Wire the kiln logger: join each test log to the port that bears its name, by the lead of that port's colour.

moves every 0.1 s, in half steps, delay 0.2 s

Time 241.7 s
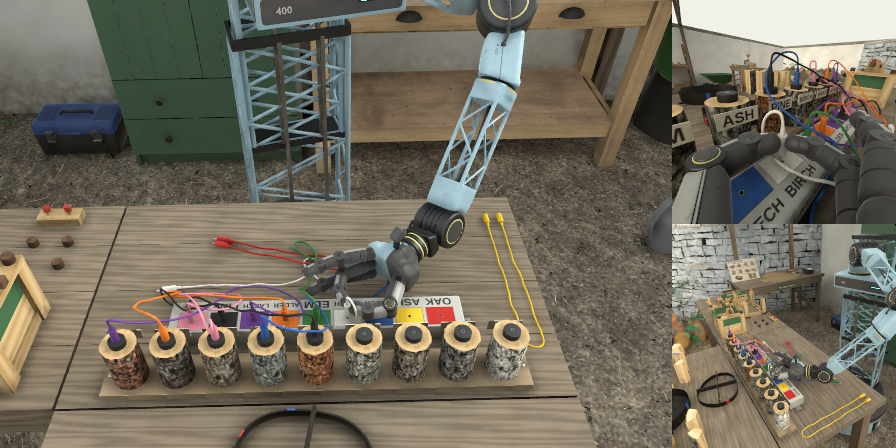C543 R504713428430508429429500570004t500484659i530594677m500511662r470594676e586622547

R504510505t500514491m500477485
R505512503t500516489i500500499m500474482r500500499
R503510503t500518488m500471479
R502508501t500520486m500469476
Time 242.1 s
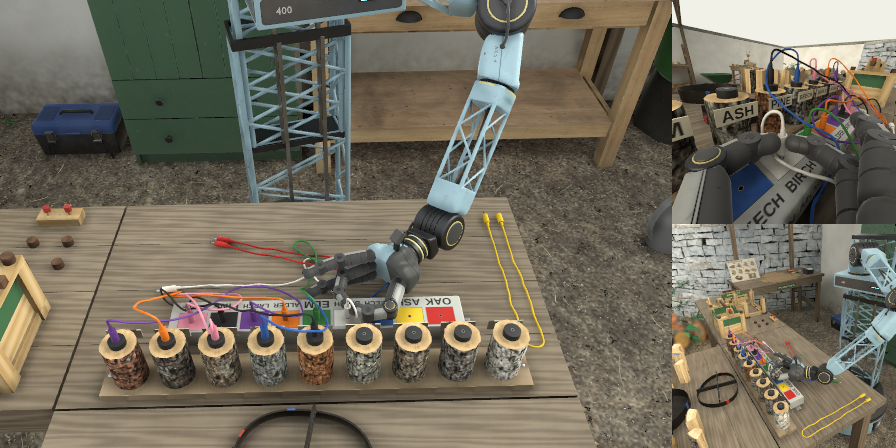C543 R504715428430508429429499570004t500484659i530595677m500511662r470594677e586623547

R502506501t500522484m500466473r500501500
Rt500523484m500465472
hold
hold
hold
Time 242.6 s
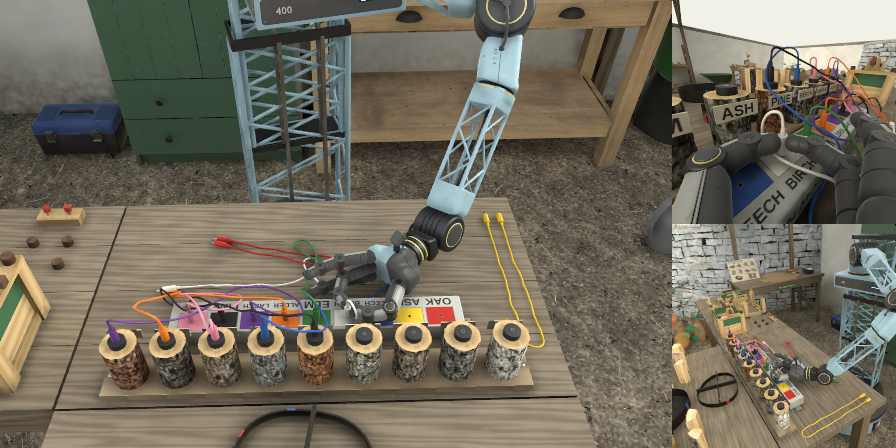C543 R504715428430508429429499570004t500484659i530595676m500511662r470595676e585624547

R503502503500500500500
R501500504
Rt500516489i500509496m500475481r500509496
Rt500504495i500517491m500494492r500517491
Rt500496498i500522487m500506497r500523485
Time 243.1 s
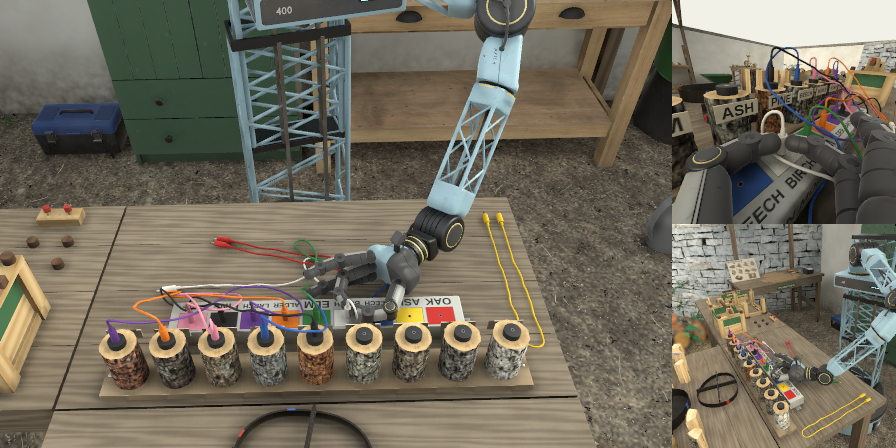C543 R504715428430507429429499570003t500484660i530595676m500511662r470595676e585624547

Rt500495498m500508498r500520486
Rt500494499i500514489m500509500r500514489
R500498500t500497500i500509492m500505501r500508494
Rt500498500m500501500
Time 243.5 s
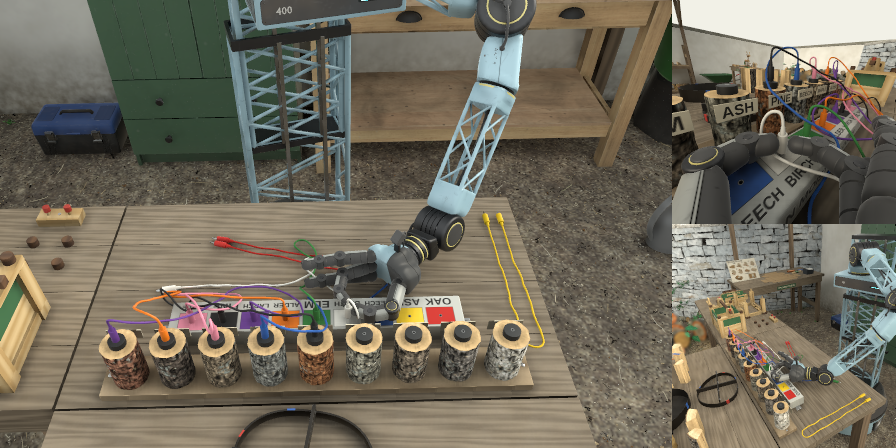C543 R504716429430507429429499570012t500481658i530617663m500516660r470620661e586624547

Ri500503498m500499500
R498494499
R497490497
R496488495501500498500t500500501
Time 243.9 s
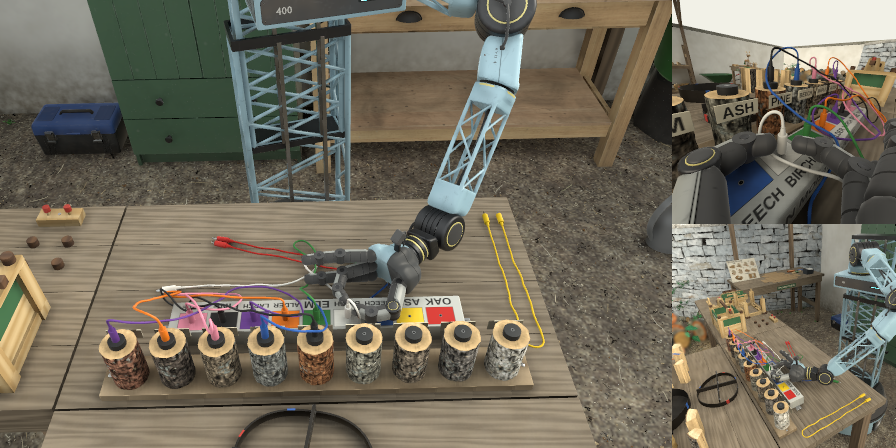C543 R504715429430508429429499570017t500479657i530625656m500519660r470624657e586624547

R496490495504500493500
R496492495505500494500t500504500m500496500
R496494495503500497500t500505500m500495500
Rt500505500m500495500
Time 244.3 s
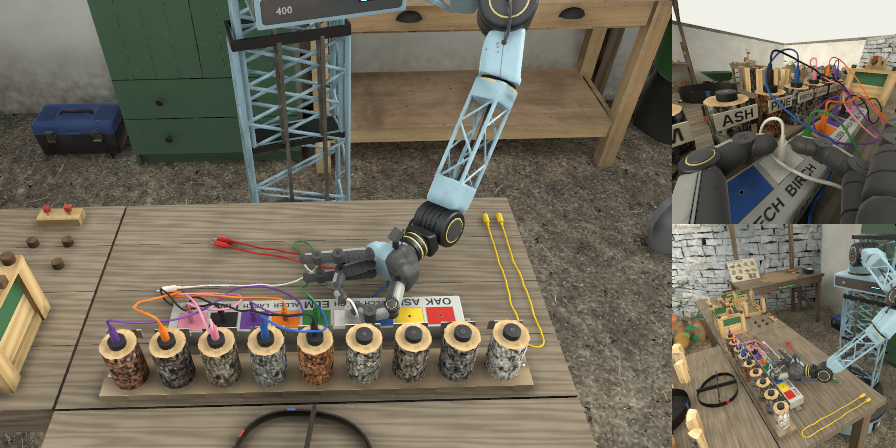C543 R504713428430511429429500570017t500479658i530625657m500519660r470625657e586621547

R498500499t500504500m500495500
Rt500503500m500495500
Rt500504500m500499500
R500504500t500503498i500499501m500493497r500499501
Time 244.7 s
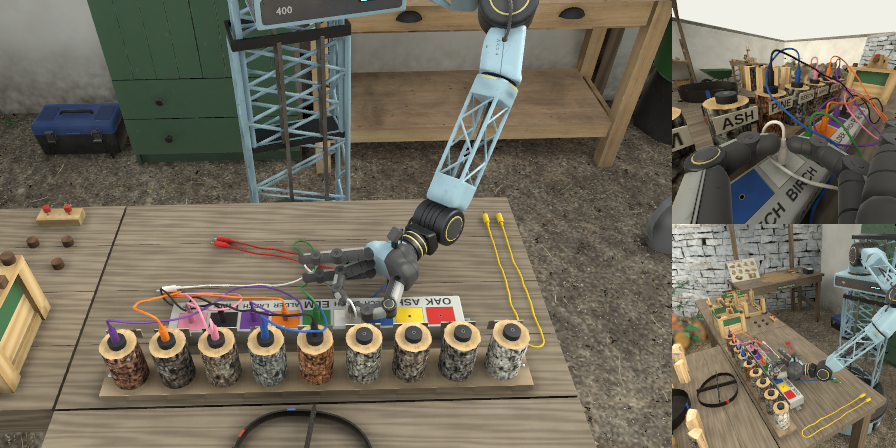C543 R503713427430512429429500570006t500484658i530625657m500513660r470625657e586619546

R500508500t500509494i500496504m500484490r500495505
R500512500t500514490i500492507m500476484r500493506
R500516500t500517489i500491507m500473481r500492507
R500518500t500518488i500492507m500470478r500491507
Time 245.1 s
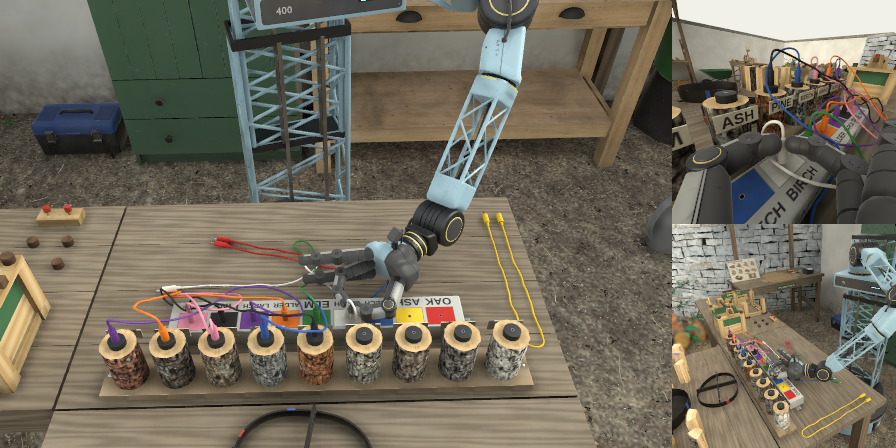C543 R503713427430512429429500570002t500486657i530622659m500511660r470622659e586619546

R500518500t500519488i500492506m500469477r500493505
R500522500i500492505r500494504e497516503
R500526500t500519487i500492505r500496503e494522500
R502530499i500494504r500495503e493522498
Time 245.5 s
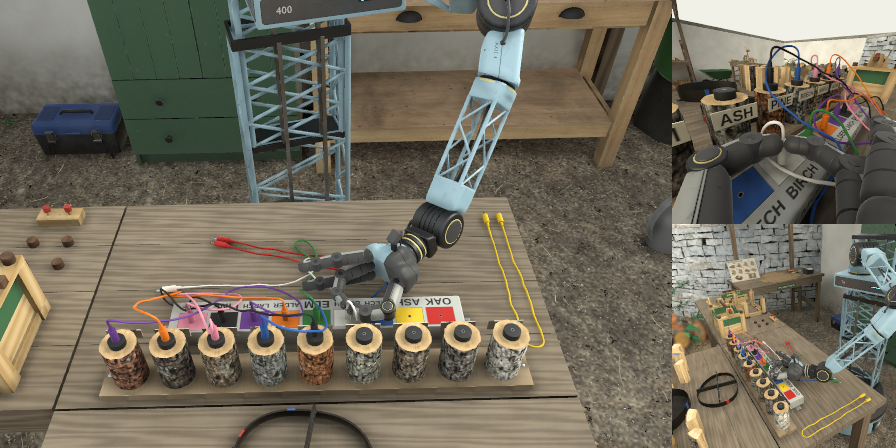C543 R503714427430511429429500570000t500487657i530612667m500510659r470611668e586620545

R502536499i500493504
R499502498r500498501
R500502500502500499500i500497502r500497502
Rt500519487i500497501m500469476r500496502
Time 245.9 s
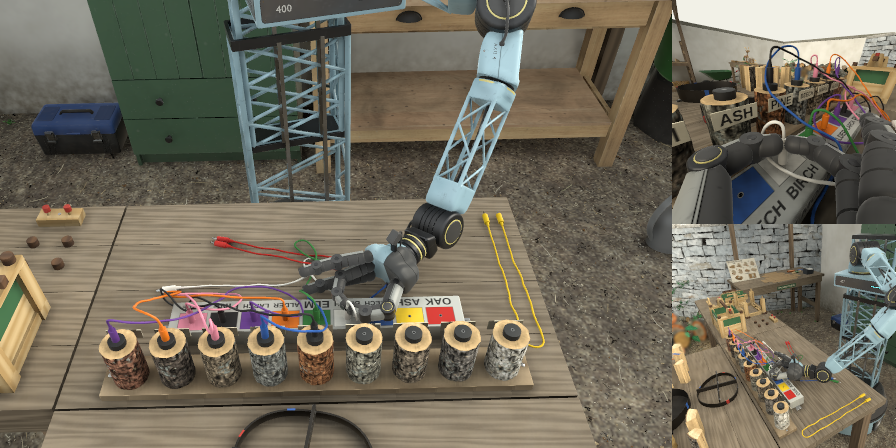C543 R503714427430512429429501570000t500487657i530603673m500510659r470606671e585621545

hold
hold
Rt500519487i500497501r500497501
Ri500496502r500496502
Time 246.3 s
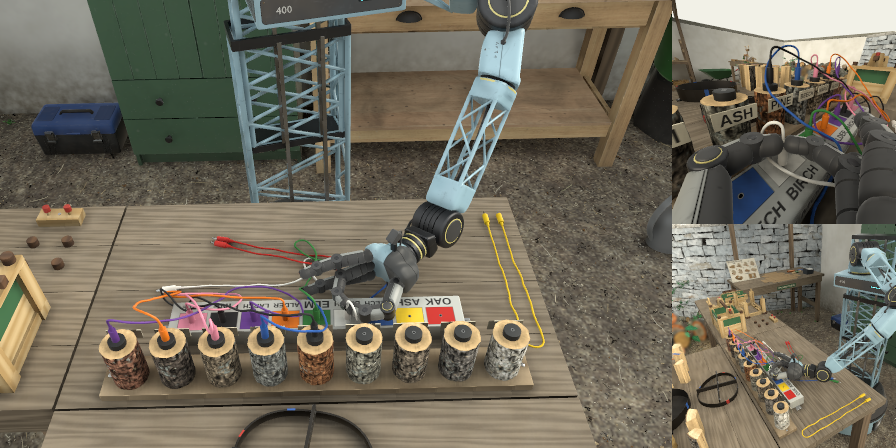C543 R503714427430512430429501570000t500487657i530599675m500510659r470602673e586620545

R502502501
R502500501r500496502
hold
hold
hold
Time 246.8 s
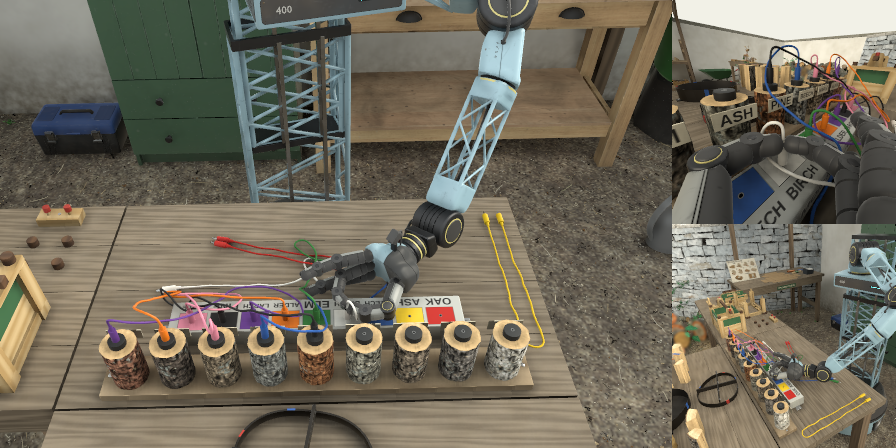C543 R503714427430512430429500570000t500487657i530595676m500510660r470598675e586620546

Rt500518488i500502499m500471478r500500499
Rt500508494i500513493m500485489r500511494
Rt500495500i500519489m500503498r500523485
Rt500489502i500526483m500512500
Rt500488502i500517488m500513501r500516489
